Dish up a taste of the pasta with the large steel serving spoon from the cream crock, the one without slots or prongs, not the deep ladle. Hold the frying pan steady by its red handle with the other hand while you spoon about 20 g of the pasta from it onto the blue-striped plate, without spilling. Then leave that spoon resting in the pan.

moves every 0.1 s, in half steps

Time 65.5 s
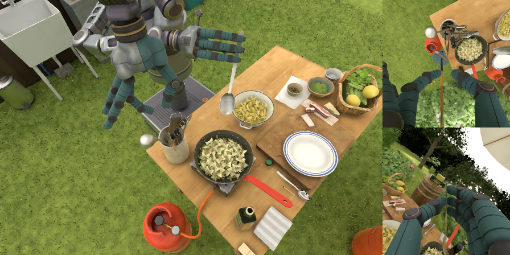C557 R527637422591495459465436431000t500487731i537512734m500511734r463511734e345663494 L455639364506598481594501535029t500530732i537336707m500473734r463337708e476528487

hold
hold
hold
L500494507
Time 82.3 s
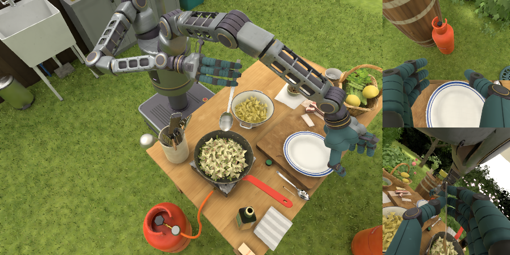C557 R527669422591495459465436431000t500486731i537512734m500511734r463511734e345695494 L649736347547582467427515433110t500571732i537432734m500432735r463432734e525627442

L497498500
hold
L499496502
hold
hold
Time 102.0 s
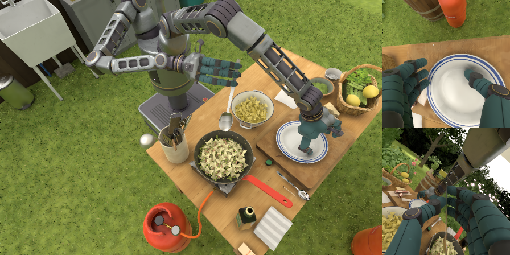C557 R526669422591495459465436431000t500486731i537512734m500511734r463511734e345695495 L631750380542591494429529436109t500570732i537432734m500432735r463432734e516615442

L506498479e505530486
L506498479e507532485
L507498478t500502501e507532485
L507498480e507532488
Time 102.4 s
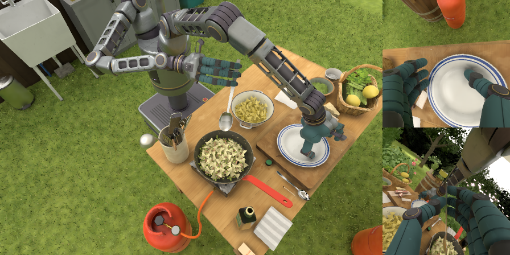C557 R526669422591495459465436431000t500486731i537512734m500511734r463511734e345695495 L632750376542591494429529436109t500569732i537432734m500432735r463432734e516619440

L505498484t500503500e507528490
L504498488t500502500e508522496
Rt500522490m500485494r500487495 Le508516496
Lt500503500
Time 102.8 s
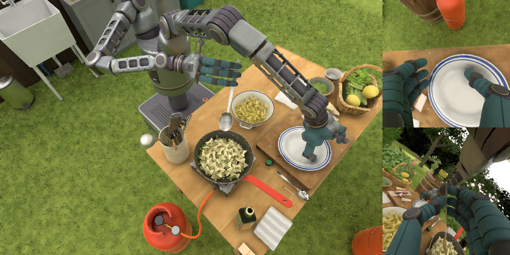C557 R526669422591495459465436431000t500486731i537511734m500511734r463511734e345695495 L633750372542591494429529436110t500570732i537432734m500432735r463432734e518621440

hold
hold
hold
hold
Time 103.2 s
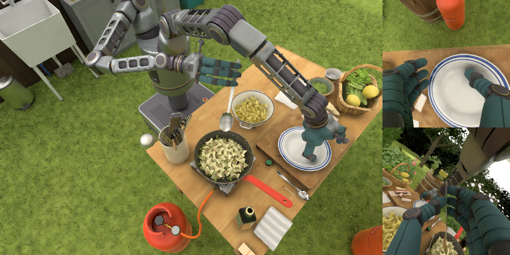C557 R526669422591495459465436431000t500486731i537511734m500511734r463511734e345695495 L633750372542590494429529436111t500571732i537432734m500432735r463432734e518621440

Lt500501500
hold
hold
hold
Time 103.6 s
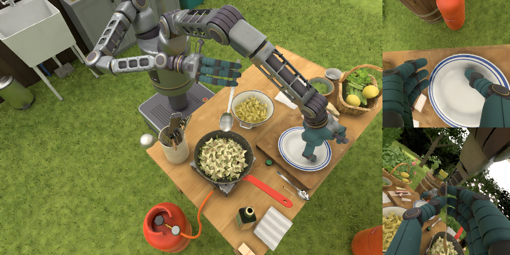C557 R526669422591495459465436431000t500486731i537511734m500511734r463511734e345695495 L633750372542590494429529435111t500572732i537432734m500432735r463432734e518621440

hold
Lt500499500
hold
hold
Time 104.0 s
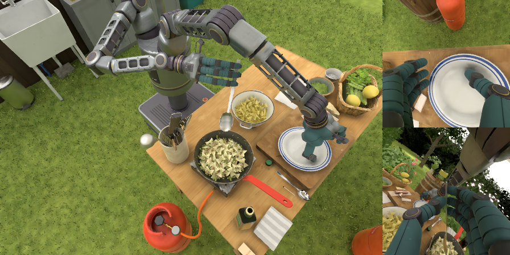C557 R526669422591495459465436431000t500486731i537511734m500511734r463511734e345695495 L633751372542590494429529435111t500571732i537432734m500432735r463432734e518621440

L500496503
L499488504
L500472507
L498450509
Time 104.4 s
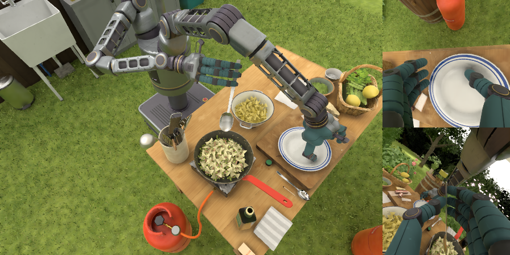C557 R527669422591495459465436431000t500486731i537511734m500511734r463511734e345695495 L633750372543590494429529435111t500571732i537432734m500432735r463432734e517619440

L494430511
L484422505498502503500t500495500i500505500m500505500r500505500
L465428493496502505500t500489500i500511500m500511500r500511500
L445438480494502508500t500488500i500512500m500512500r500512500
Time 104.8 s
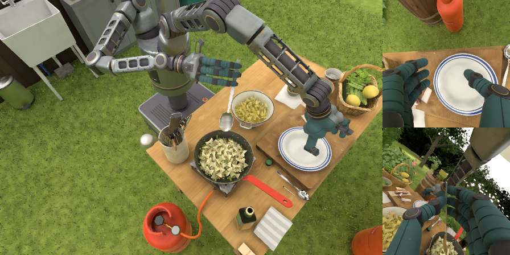C557 R526669422591495459465436431000t500486731i537511734m500511734r463511734e345695495 L629735372542591492428527436102t500567732i537437734m500437735r463437734e514609444

L424446467491502511500t500488500i500512500m500512500r500512500
L417448461492502514500t500488500i500512500m500512500r500512500
L414448461492504514500t500488500i500512500m500512500r500512500
L414448461492504514500t500488500i500512500m500512500r500512500
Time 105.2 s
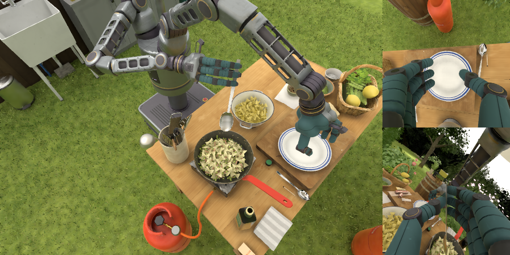C557 R527669422591495459465436431000t500486731i537511734m500511734r463511734e345695495 L615726365535592486426519436076t500554732i537450735m500450735r463450735e508599449

L415448462490504513500t500488500i500510500m500510500r500510500
L413448458490504513500t500494498i500503499m500503499r500503499
L415448460490504513500t500498500i500501500m500501500r500501500
L414450461492504514500t500498500i500501500m500501500r500501500
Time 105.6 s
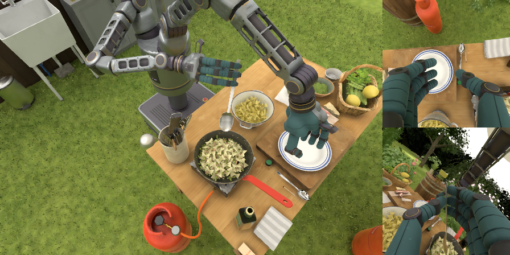C557 R526669422591495459465436431000t500486731i537511734m500511734r463511734e345695495 L595714355527594477423507437055t500543731i537460734m500460734r463460734e502590453

L415450462492504514500t500488498i500506499m500507499r500506499
L415448460489504514500t500499500i500501500m500501500r500501500
L414448461489504514500t500496499i500502500m500502500r500502500
L414448461490504513500t500503501i500499501m500499501r500499501
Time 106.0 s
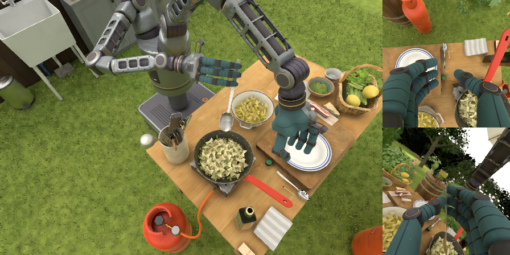C557 R526669422591495459465436431000t500486731i537511734m500511734r463511734e345695495 L577705347519594470421496439048t500538731i537463734m500463734r463463734e498584458

L415448460492504514500
Rr500486493 L415448460490506513500
L417450461489506514500e497492510
L418454462490504513500e500496507
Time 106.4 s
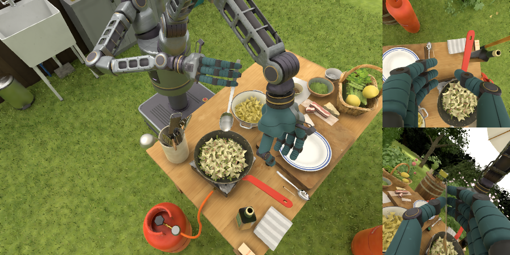C557 R526669422591495459465436431000t500486731i537511734m500511734r463511734e345695494 L559695338510593464420486442049t500540732i537462735m500462735r463462735e495580462

L428464462491504511500e500502497
L441490462493504510500e499512484
L465524463494502508500
L484548468
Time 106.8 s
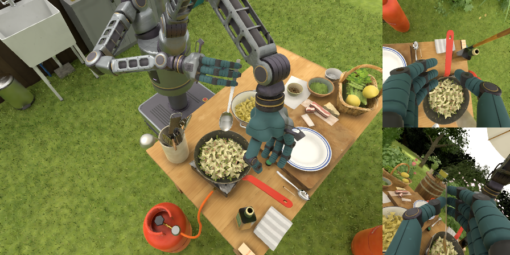C557 R526669422591495459465436431000t500486731i537511734m500511734r463511734e345695494 L547693329504591460420479444049t500540732i537462735m500462735r463462735e494581460

L498550473
L501534486
L502514497
hold
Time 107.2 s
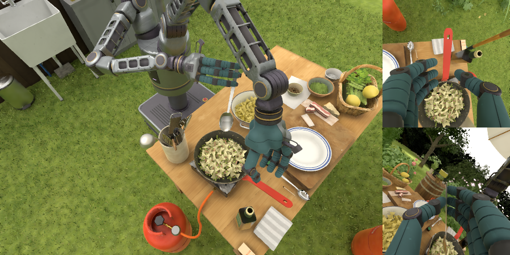C557 R526669422591495459465436431000t500486731i537511734m500511734r463511734e345695494 L546701325503591459420478444049t500540732i537462735m500462735r463462735e495585456

hold
hold
hold
hold
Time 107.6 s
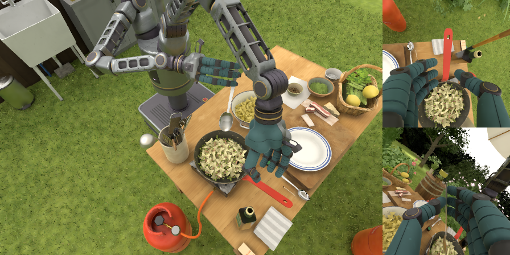C557 R526669422591495459465436431000t500486731i537511734m500511734r463511734e345695494 L546701325503591459420477444049t500540732i537462735m500462735r463462735e495585456

hold
hold
hold
hold
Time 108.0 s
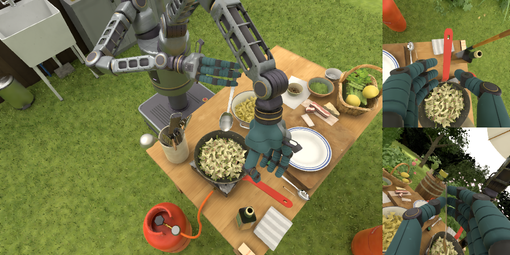C557 R526669422591495459465436431000t500486731i537511734m500511734r463511734e345695494 L546701325503591459420477444049t500540732i537462735m500462735r463462735e495585456

hold
hold
hold
hold
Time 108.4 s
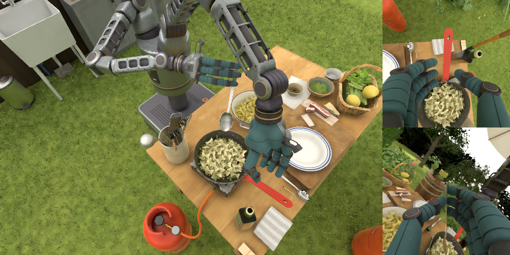C557 R526669422591495459465436431000t500486731i537511734m500511734r463511734e345695494 L546701325503591459420477444049t500540732i537462735m500462735r463462735e495585456

hold
hold
hold
hold
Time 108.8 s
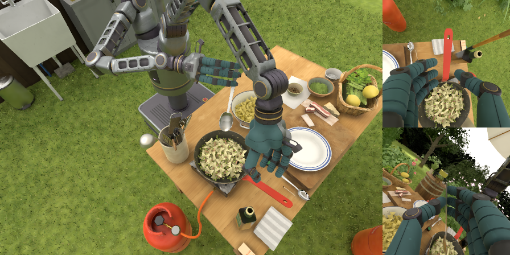C557 R526669422591495459465436431000t500486731i537511734m500511734r463511734e345695494 L546701325503591459420477444049t500540732i537462735m500462735r463462735e495585456

hold
hold
hold
hold
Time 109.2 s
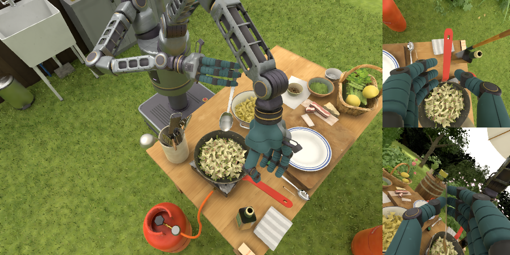C557 R526669422591495459465436431000t500486731i537511734m500511734r463511734e345695494 L546701325503591459420477444049t500540732i537462735m500462735r463462735e495585456

hold
hold
hold
hold
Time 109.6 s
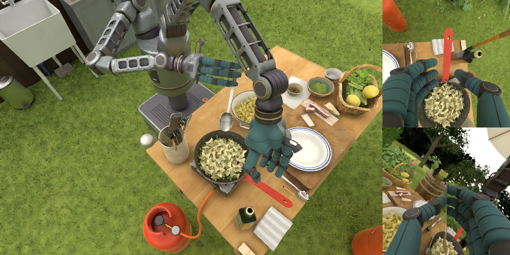C557 R526669422591495459465436431000t500486731i537511734m500511734r463511734e345695494 L546701325503591459420477444049t500540732i537462735m500462735r463462735e495585456

hold
hold
hold
hold
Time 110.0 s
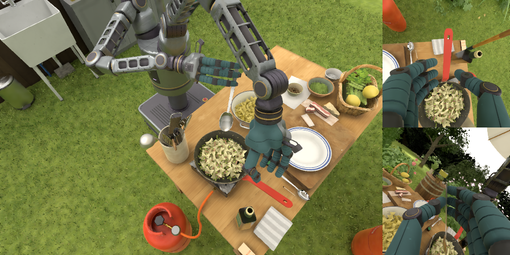C557 R526669422591495459465436431000t500486731i537511734m500511734r463511734e345695494 L546701325503591459420477444049t500540732i537462735m500462735r463462735e495585456

hold
hold
hold
hold
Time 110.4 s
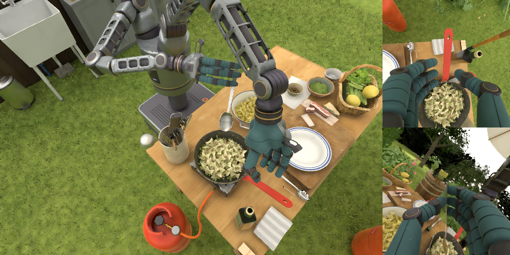C557 R526669422591495459465436431000t500486731i537511734m500511734r463511734e345695494 L546701325503591459420477444049t500540732i537462735m500462735r463462735e495585456

hold
hold
hold
hold
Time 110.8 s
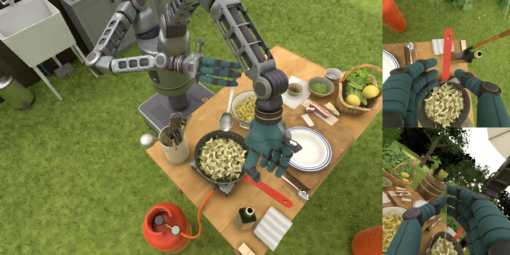C557 R526669422591495459465436431000t500486731i537511734m500511734r463511734e345695494 L546701325503591459420477444049t500540732i537462735m500462735r463462735e495585456

hold
hold
hold
hold
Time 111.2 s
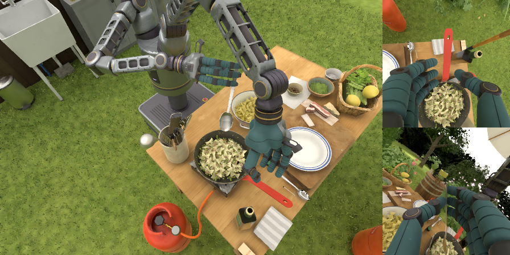C557 R526669422591495459465436431000t500486731i537511734m500511734r463511734e345695494 L546701325503591459420477444049t500540732i537462735m500462735r463462735e495585456

hold
hold
hold
hold
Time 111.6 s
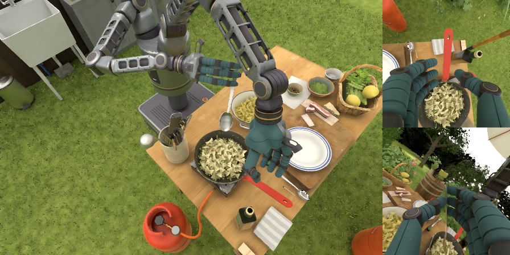C557 R526669422591495459465436431000t500486731i537511734m500511734r463511734e345695494 L546701325503591459420477444049t500540732i537462735m500462735r463462735e495585456

hold
hold
hold
Ri500484493m500485493r500487494
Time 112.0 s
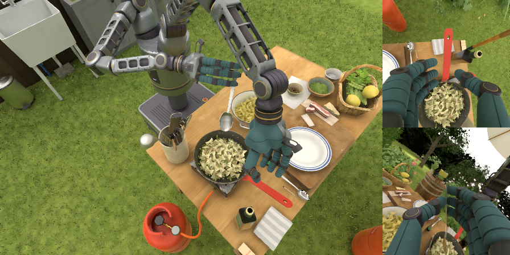C557 R526669422591495459465436431000t500486731i537511734m500511734r463511734e345695494 L546701325503591459420477444049t500540732i537462735m500462735r463462735e495585456

hold
hold
hold
hold
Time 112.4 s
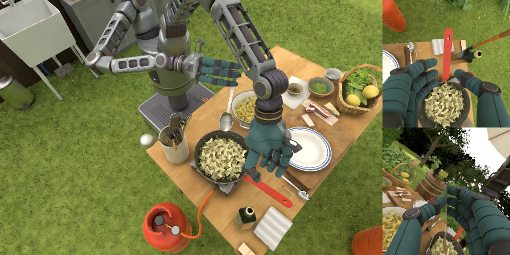C557 R526669422591495459465436431000t500486731i537511734m500511734r463511734e345695494 L546701325503591459420477444049t500540732i537462735m500462735r463462735e495585456

hold
hold
hold
hold
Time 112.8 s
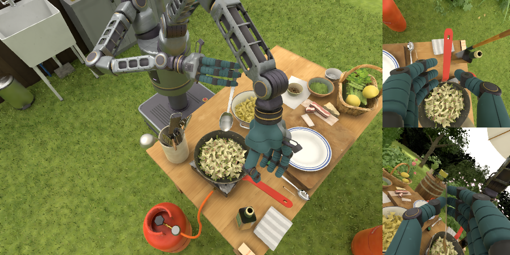C557 R526669422591495459465436431000t500486731i537511734m500511734r463511734e345695494 L546701325503591459420477444049t500540732i537462735m500462735r463462735e495585456

L502508497500502500500t500498500i500503500m500503500r500503500
L505524486t500496499m500503499
L508542476500502500500t500499500i500502500m500502500r500502500
L508548470499502502500t500496499i500502499m500503499r500502499
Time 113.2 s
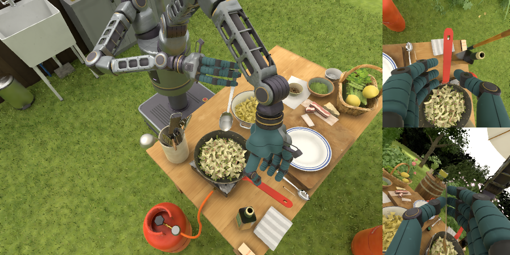C557 R526669422591495459465436431000t500486731i537511734m500511734r463511734e345695494 L547706322502591459419478445045t500538731i537465735m500465734r463465735e497589452

L507542475t500491498i500505499m500505499r500505499
L503532482t500499500i500501500m500501500r500501500
L500522490t500503502i500499501m500498501r500499501
L499514494t500505502
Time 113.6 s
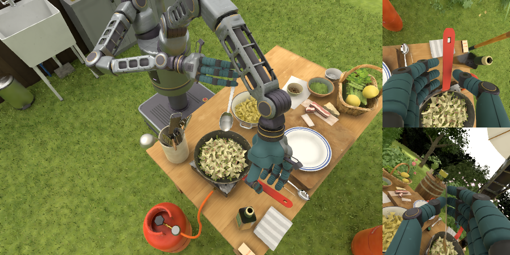C557 R526669422591495459465436431000t500486731i537511734m500511734r463511734e345695494 L548715317501591459419477446040t500535731i537467734m500467734r463467734e498596446

L500506497498500499500t500503501
hold
hold
L499494504t500497500i500503500m500503500r500503500
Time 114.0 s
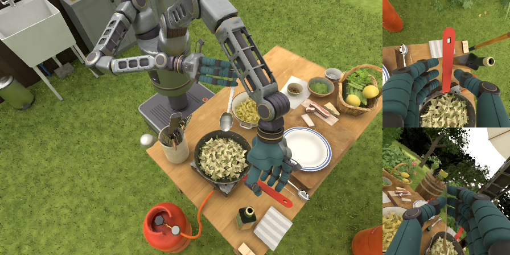C557 R526669422591495459465436431000t500486731i537511734m500511734r463511734e345695494 L548716316502591459419477446044t500537732i537466735m500465735r463466735e498596446

Lt500495500i500506500m500505500r500506500
Lt500495500m500505500
Lt500495500i500506500m500505500r500506500
Lt500495500i500506500m500505500r500506500
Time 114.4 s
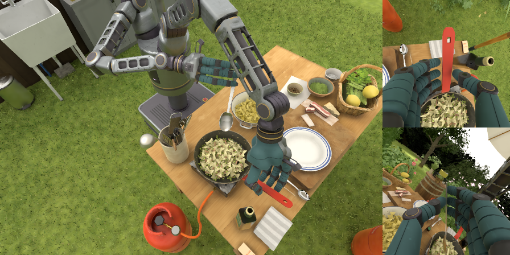C557 R526669422591495459465436431000t500486731i537511734m500511734r463511734e345695494 L548716316502591459419477446034t500532732i537472735m500471735r463472735e498596446

Lt500495500i500506500m500505500r500506500
Lt500500499i500506500m500505500r500506500
Lt500501500i500506500m500505500r500501500
Li500506500m500501500r500500499
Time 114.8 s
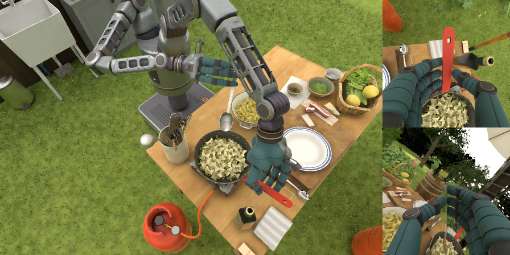C557 R526669422591495459465436431000t500486731i537511734m500511734r463511734e345695494 L548716317502591459419477446028t500532732i537479735m500476735r463475736e498596446

Lt500499500i500501500m500501500r500503499
Lt500488496i500505498m500506498r500508498
Lt500478492i500510496m500512496r500514496
Lt500471488i500514494m500515494r500517494
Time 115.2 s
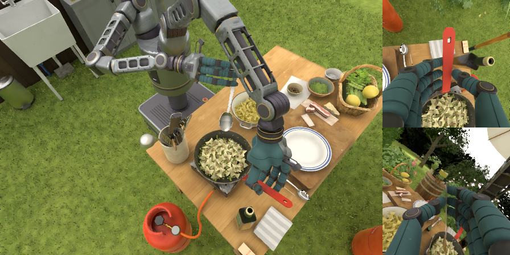C557 R526669422591495459465436431000t500486731i537511734m500511734r463511734e345695494 L548716316502591459419477446025t500530732i537480735m500477735r463476735e498596446

Li500514494m500515494
Lt500472488i500514494m500515494r500517494
hold
hold
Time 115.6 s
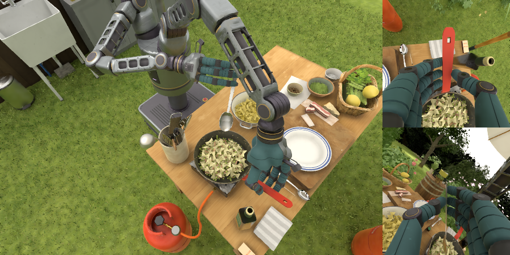C557 R526669422591495459465436431000t500486731i537511734m500511734r463511734e345695494 L548716316501591459419477446024t500529731i537481734m500478734r463477735e498597446

hold
hold
L499492504
hold
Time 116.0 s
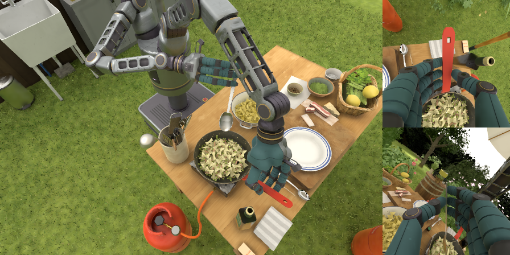C557 R526669422591495459465436431000t500486731i537511734m500511734r463511734e345695494 L548716316501591459419477446024t500529731i537481734m500477734r463477735e498597446

hold
hold
hold
hold
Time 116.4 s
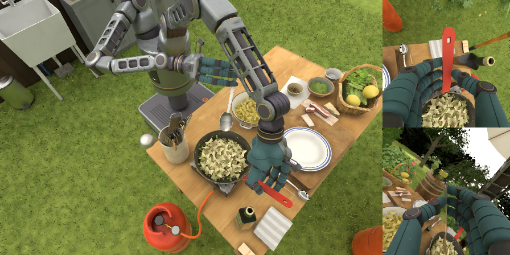C557 R526669422591495459465436431000t500486731i537511734m500511734r463511734e345695494 L548716316501591459419477446024t500529731i537481734m500477734r463477735e498596446

hold
hold
hold
hold
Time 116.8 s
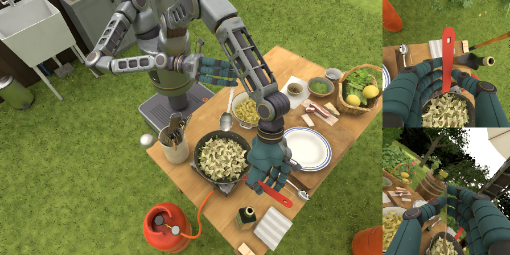C557 R526669422591495459465436431000t500486731i537511734m500511734r463511734e345695494 L548716316501591459419477446024t500529731i537481734m500477734r463477735e498596446

Re501480496
Re496468495
Re498460493
Re498458493
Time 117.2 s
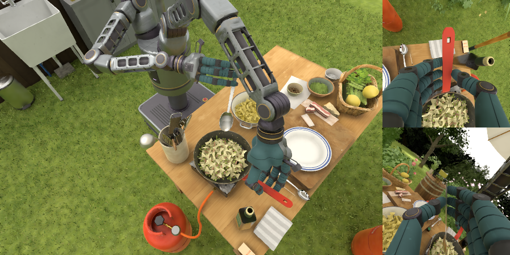C557 R526669422591495459465436431000t500486731i537511734m500511734r463511734e344691494 L548716316501591459419477446024t500529731i537481734m500477734r463477735e498596446

Re499464494
Re498468496
Re498466496
Re501468496
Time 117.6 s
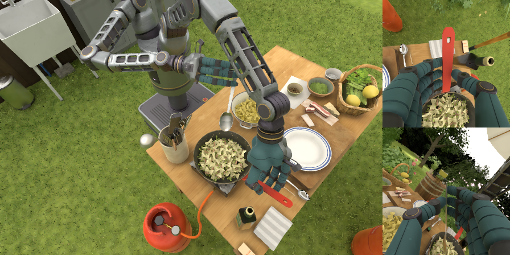C557 R526669422591495459465436431000t500486731i537511734m500511734r463511734e343685493 L548716316501591459419477446024t500529731i537481734m500477734r463477735e498597446

Re504470495
Re504466495
Re506468495
Re502470497
